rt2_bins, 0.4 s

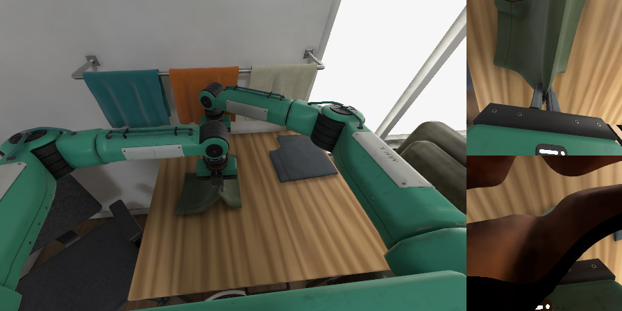R 693 2 948, 2 -1 -100, -4 -100 1, 11. L 474 5 950, 0 0 -100, -5 -100 0, 8. Base. Head -6 46. Camera 137 -8 1448, 69 -7 -72, -10 -99 0

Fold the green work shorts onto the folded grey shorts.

0 127 130 157 128 121 131 242 127 128 156 128 128 133 245 128 128 128 128 128
